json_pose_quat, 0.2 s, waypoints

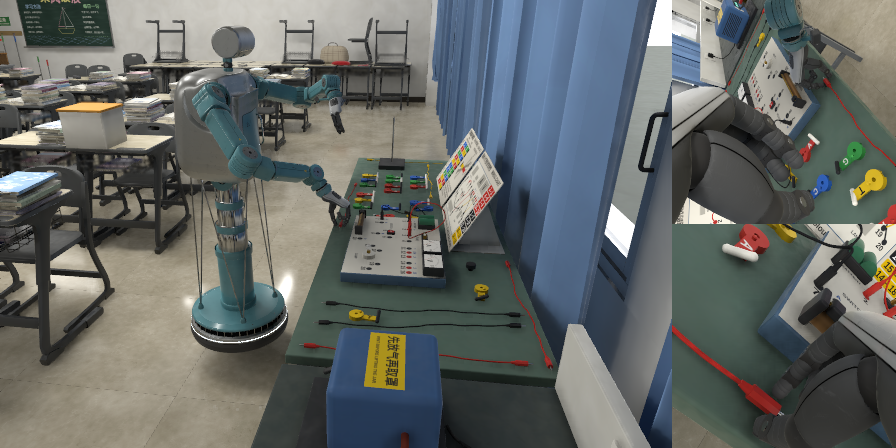R 530 -237 15, 0 0 -100, 100 -5 0, 9, tips 15 29 124, 15 64 125, 6 43 74. L 489 144 303, 34 2 -94, -8 100 0, 18, tips 15 -30 124, 24 -64 125, 7 -63 125. Base. Camera 743 -1997 759, -12 91 -39, 99 13 0
{"right": {"position": [0.530, -0.237, 0.015], "rotation": [0.002, -0.724, -0.690, 0.001], "gripper": 0.009, "thumb": [0.015, 0.029, 0.124], "index": [0.015, 0.064, 0.125], "middle": [0.006, 0.043, 0.074]}, "left": {"position": [0.489, 0.144, 0.303], "rotation": [0.173, -0.041, 0.984, 0.006], "gripper": 0.018, "thumb": [0.015, -0.030, 0.124], "index": [0.024, -0.064, 0.125], "middle": [0.007, -0.063, 0.125]}, "base": [0.000, 0.000, 0.000]}

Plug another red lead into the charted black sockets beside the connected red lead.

{"right": {"position": [0.530, -0.237, 0.013], "gripper": 0.002, "thumb": [0.015, 0.035, 0.124], "index": [0.016, 0.060, 0.125]}}
